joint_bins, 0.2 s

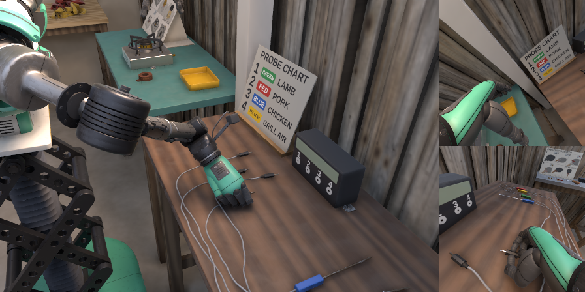R joints 87 59 -119 106 -146 81 -12, 492 -365 -3, 47 -1 -88, -1 -100 0, 1, tips 18 34 105, 19 57 107, 6 44 72, -10 40 64, -21 39 58. L joints 132 54 -100 119 86 -82 66, 447 142 355, 0 0 -100, -100 0 0, 96, tips 15 12 123, 21 -106 124, 4 -106 125, -13 -107 122, -28 -104 102. Torso joints 313. Base. Camera 154 -983 621, 33 77 -55, 92 -39 0

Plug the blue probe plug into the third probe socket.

131 131 129 132 130 131 125 0 128 128 128 128 126 128 128 128 126 128 128 126 128 128 127 128 128 128 128 128 128 128 255 128 128 128 128 128 128 128 128 128 128 128 128 128 128 128 128 128 128 128
